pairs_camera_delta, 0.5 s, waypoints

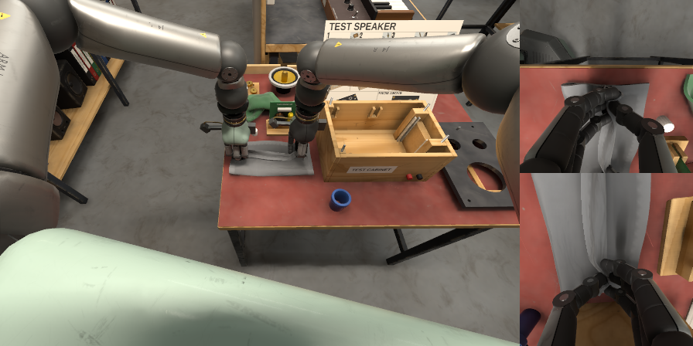R 121 -71 717, 0 53 85, 0 -85 53, 3, tips 0 -9 145, 23 1 146, 0 11 147, -23 2 146. L -65 -62 715, 0 53 85, 7 -85 53, 1, tips 0 12 144, 23 7 142, 0 -6 147, -23 4 145. Base. Camera 1404, 0 -53 -85

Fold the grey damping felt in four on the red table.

R: position x=+2 y=+0 z=+4 rotation rx=-0.2 ry=-0.7 rz=-0.6 grip=+21 thumb thumb_x=+0 thumb_y=-12 thumb_z=+0 index index_x=+0 index_y=+19 index_z=+1 middle middle_x=+0 middle_y=+8 middle_z=-1 ring ring_x=+0 ring_y=+18 ring_z=+1 | L: position x=+0 y=-3 z=+7 rotation rx=+0.0 ry=-0.1 rz=+0.0 grip=+23 thumb thumb_x=+0 thumb_y=+9 thumb_z=+1 index index_x=+0 index_y=-26 index_z=+5 middle middle_x=+0 middle_y=-15 middle_z=-1 ring ring_x=+0 ring_y=-26 ring_z=+2 | base forward=+0 left=+0 turn_left=+0.0
